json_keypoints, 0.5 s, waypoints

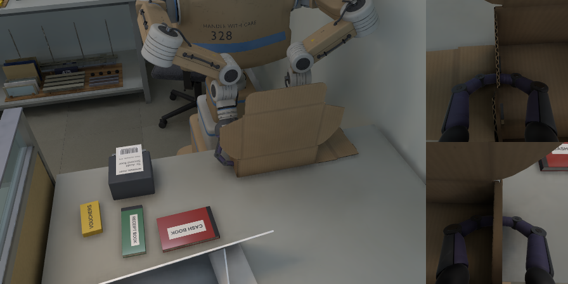R 493 -116 19, 66 -1 -75, -1 -100 0, 4, tips 0 -11 129, 0 10 130. L 466 132 6, 60 -1 -80, -2 -100 0, 0, tips 0 9 130, 0 -5 131. Base. Camera 1243 -341 832, -72 15 -67, 22 97 -2
{"right": {"points": [414.2, -115.2, 108.9, 493.4, -104.3, 18.6, 493.1, -128.6, 18.7], "thumb": [0.0, -11.3, 128.7], "index": [0.0, 9.6, 129.6]}, "left": {"points": [394.3, 133.4, 102.4, 466.1, 122.1, 6.4, 466.5, 142.1, 6.4], "thumb": [0.0, 9.1, 129.7], "index": [0.0, -5.1, 130.6]}, "base": [0.0, 0.0, 0.000]}

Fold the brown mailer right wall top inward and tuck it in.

{"right": {"points": [414.0, -115.0, 108.5, 493.2, -106.2, 18.2, 492.9, -126.2, 18.2], "thumb": [0.0, -4.0, 124.7], "index": [0.0, -3.3, 121.7]}, "left": {"points": [394.1, 133.2, 102.3, 466.1, 121.6, 6.5, 466.5, 141.6, 6.5], "thumb": [0.0, -7.9, 118.2], "index": [0.0, 22.9, 103.5]}, "base": [-1.6, -68.2, -0.003]}
